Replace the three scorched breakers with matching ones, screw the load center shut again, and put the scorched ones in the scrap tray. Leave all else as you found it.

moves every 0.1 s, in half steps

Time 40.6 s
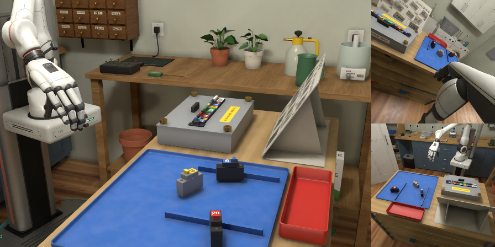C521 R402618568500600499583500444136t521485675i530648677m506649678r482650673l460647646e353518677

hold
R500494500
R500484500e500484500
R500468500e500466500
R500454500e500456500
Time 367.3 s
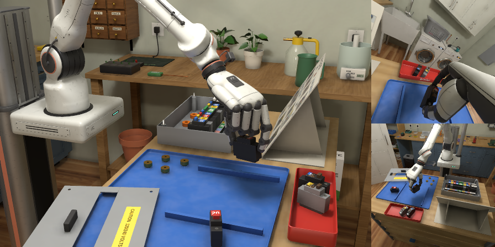C521 R541614506508599494570490429046t521520677i521611678m509564589r486560580l469560572e433506582

R573494413495504497500
R573496415
R573498415
R573496415496502495500
R566496426496504495500
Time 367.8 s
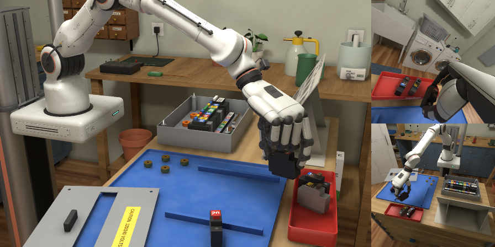C521 R560614483508599493568489428046t521520677i521611678m509564589r486560580l469560572e449525568

R557496437
R547500447
R533512465
R520516480
R510508494
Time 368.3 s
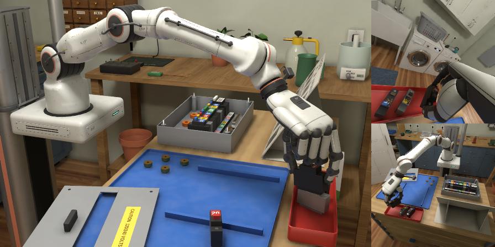C521 R571617470508599492567488427046t521520677i521611678m509564589r486560580l469560572e458545559

hold
R500498503
hold
R500498503499502498500
hold
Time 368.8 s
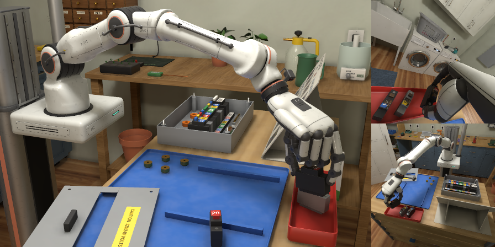C521 R572617470509599491567487427046t521520677i521611678m509564589r486560580l469560572e458545559

hold
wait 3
R497498503
R495498504
hold
hold
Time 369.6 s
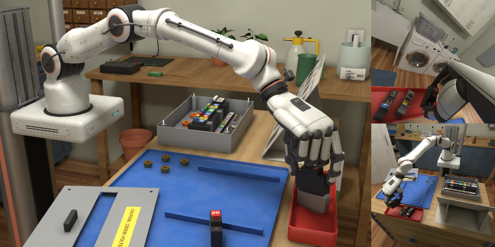C521 R572617470510599490566486426046t521520677i521611678m509564589r486560580l469560572e458544560

hold
R506506498500492500500
R512520495500488500500
R509546495500492500500
R503558500
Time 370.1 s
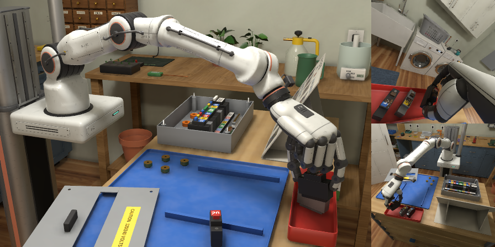C521 R573622469509599491571487430046t521520677i521611678m509564589r486560580l469560572e459550558

R498556501
R497544503
R497532503
R498522501
hold
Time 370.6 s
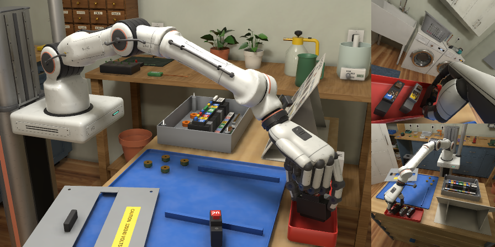C521 R573634469510599491571487430046t521520677i521611678m509564589r486560580l469560572e460554557

hold
R497496503
hold
hold
Rt503527496i503474496r499501500
R498498501498500501500t501509499i501491499r500501500
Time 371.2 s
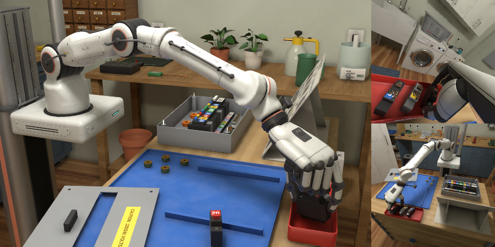C521 R574635469510599491571486430046t521520677i521611678m509564589r486560580l469560572e460554557

Rt500499500i500501500r500499500
Rt499499500r500499500
R497492503t500498500i500501500
R497484503t500497500i500501500
R498468501t500494500i500505500m500499502r500500502l500499502
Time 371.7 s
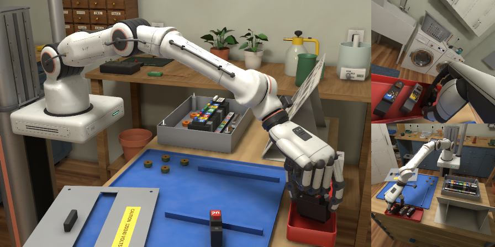C521 R573634469509599490571487430050t521518677i521614678m509564589r486559580l469560572e460553557

R498454501t500492500i500508500m500499508r500497504l500500504
R498444504t500495500i500506500m500499508r500498508l500498505
R500440503m500500509r500499506l501497508
R498458501m500499508r500500504
Rm500499507r500500503l501500504
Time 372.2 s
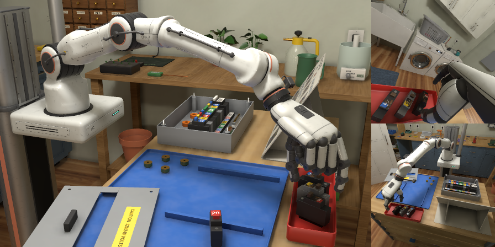C521 R574621469510599490571486430059t521511677i521621678m509563600r486557588l469556581e459549558

Rm500499505r500500503l501500503
Rr500500503
R497496503t500498500i500503500r500500503
R487486500500504500500r500500503l500499501
R472476495501510502500t500498500
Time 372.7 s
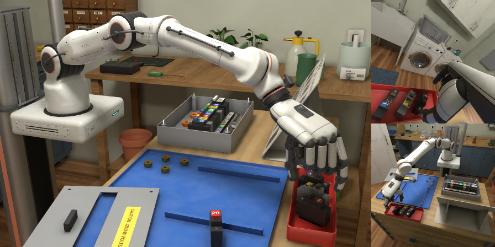C521 R573620469509599490570487430061t521510677i521623678m509562605r486557593l470556584e459548558

R444480487503520503500
R418492480504530505500
R403498475504536505500
R396496473504540505500
R396498473507540505500
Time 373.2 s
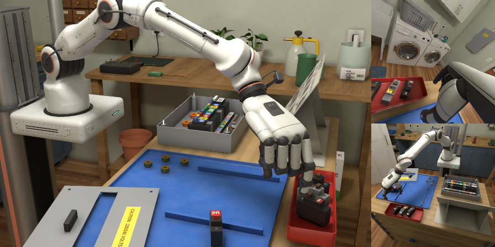C521 R551618463505600492548490413062t521509677i521624678m509562605r486557594l469555585e451533560

R397498474508540506500
R396498473508540506500
R396498473505540506500
R399498473505538506500
R410500477507534505500
